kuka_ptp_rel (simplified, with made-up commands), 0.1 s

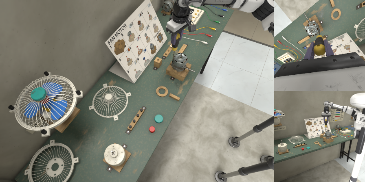R joints 48 105 -79 87 -75 102 -121, 780 -29 274, 0 -1 -100, 30 95 -1, 31. Torso joints 631. Base. Camera 563 596 913, 31 -39 -87, -84 -53 -6

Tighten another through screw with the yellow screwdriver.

PTP_REL {A1 -0.31, A2 -0.80, A3 0.51, A4 -0.05, A5 -0.75, A6 0.76, A7 -11.41}
GRIP(21.4)
